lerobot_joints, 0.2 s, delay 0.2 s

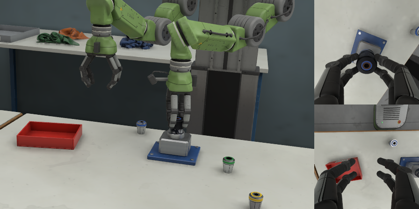R joints 24 -12 55 75 105 165 -10, 441 -361 173, 0 0 -100, 0 100 0, 52, tips 18 -34 147, 18 33 147, -18 33 147, -18 -33 147. L joints -33 28 25 47 137 123 -171, 534 -99 109, 0 1 -100, -95 -32 0, 35, tips 19 25 147, 18 -26 147, -18 -25 147, -18 25 147. Torso joints 848. Base. Camera 1787 73 544, -94 -18 -30, -20 98 5
{"right_j1.pos": 24.4, "right_j2.pos": -11.8, "right_j3.pos": 55.5, "right_j4.pos": 74.7, "right_j5.pos": 104.7, "right_j6.pos": 165.1, "right_j7.pos": -9.7, "right_grip.pos": 41, "right_thumb_x.pos": 18.4, "right_thumb_y.pos": -34.2, "right_thumb_z.pos": 146.7, "right_index_x.pos": 18.4, "right_index_y.pos": 33.4, "right_index_z.pos": 146.6, "right_middle_x.pos": -18.4, "right_middle_y.pos": 33.4, "right_middle_z.pos": 146.6, "right_ring_x.pos": -18.4, "right_ring_y.pos": -33.4, "right_ring_z.pos": 146.6, "left_j1.pos": -33.3, "left_j2.pos": 27.6, "left_j3.pos": 24.6, "left_j4.pos": 46.8, "left_j5.pos": 137.2, "left_j6.pos": 122.8, "left_j7.pos": -170.9, "left_grip.pos": 28, "left_thumb_x.pos": 18.5, "left_thumb_y.pos": 25.3, "left_thumb_z.pos": 147.4, "left_index_x.pos": 18.4, "left_index_y.pos": -26.0, "left_index_z.pos": 147.2, "left_middle_x.pos": -18.4, "left_middle_y.pos": -25.2, "left_middle_z.pos": 147.1, "left_ring_x.pos": -18.4, "left_ring_y.pos": 25.2, "left_ring_z.pos": 147.1, "t1.pos": 847.6, "forward.pos": 0.0, "left.pos": 0.0, "turn_left.pos": 0.0}

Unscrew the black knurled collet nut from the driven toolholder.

{"right_j1.pos": 24.4, "right_j2.pos": -11.9, "right_j3.pos": 55.6, "right_j4.pos": 74.7, "right_j5.pos": 104.6, "right_j6.pos": 165.1, "right_j7.pos": -9.7, "right_grip.pos": 41, "right_thumb_x.pos": 18.4, "right_thumb_y.pos": -34.4, "right_thumb_z.pos": 146.8, "right_index_x.pos": 18.4, "right_index_y.pos": 33.4, "right_index_z.pos": 146.7, "right_middle_x.pos": -18.4, "right_middle_y.pos": 33.4, "right_middle_z.pos": 146.7, "right_ring_x.pos": -18.4, "right_ring_y.pos": -33.4, "right_ring_z.pos": 146.7, "left_j1.pos": -33.3, "left_j2.pos": 27.2, "left_j3.pos": 24.6, "left_j4.pos": 47.1, "left_j5.pos": 137.3, "left_j6.pos": 122.6, "left_j7.pos": -170.7, "left_grip.pos": 13, "left_thumb_x.pos": 18.7, "left_thumb_y.pos": 2.0, "left_thumb_z.pos": 137.3, "left_index_x.pos": 18.4, "left_index_y.pos": 7.9, "left_index_z.pos": 132.2, "left_middle_x.pos": -18.4, "left_middle_y.pos": 6.0, "left_middle_z.pos": 132.7, "left_ring_x.pos": -18.4, "left_ring_y.pos": -6.7, "left_ring_z.pos": 132.7, "t1.pos": 847.5, "forward.pos": 0.0, "left.pos": -0.1, "turn_left.pos": 0.0}
